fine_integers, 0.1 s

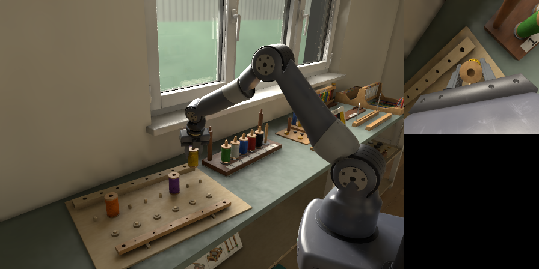R 631 -192 110, 20 -27 -94, -81 -59 0, 41. Base. Camera 160 793 649, 37 -85 -38, -91 -40 1
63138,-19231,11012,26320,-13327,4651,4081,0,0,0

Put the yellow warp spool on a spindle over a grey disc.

60834,-22132,14765,25922,-13934,4557,3126,-1,-2,0
